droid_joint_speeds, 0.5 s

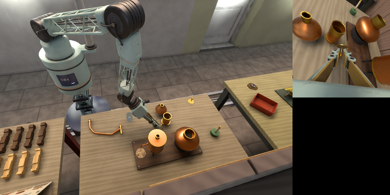R joints -43 66 123 -12 -52 -37, 578 591 53, 37 57 -73, 92 -11 38, 13. Torso joints 223. Base. Camera 1067 343 1027, -60 19 -78, 24 97 5

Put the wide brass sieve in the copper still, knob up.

[-0.14, -0.07, 0.01, 0.42, 0.17, -0.84, 0.94, 0.000, 0.000, 0.000, 0.000]
